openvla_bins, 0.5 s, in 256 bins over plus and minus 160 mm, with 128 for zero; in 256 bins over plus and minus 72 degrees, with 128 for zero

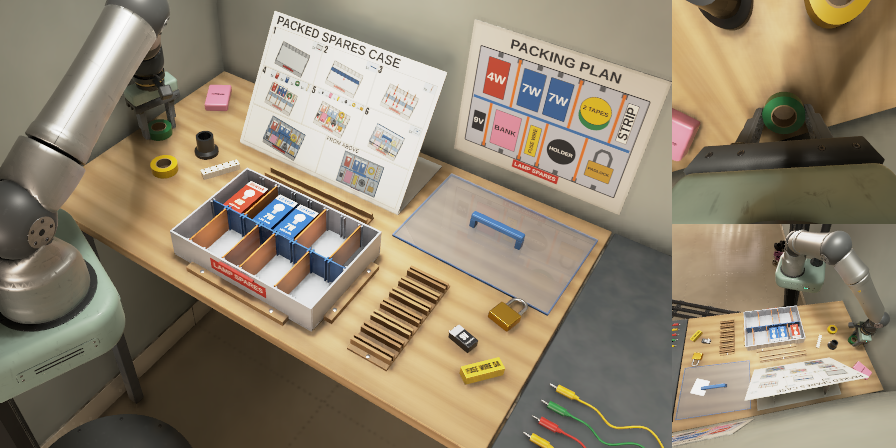R -409 -222 1655, -1 72 69, -76 44 -47, 56. Base. Camera 1016, 1 -72 -70

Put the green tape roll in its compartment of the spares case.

130 103 101 128 128 128 108 128 128 128
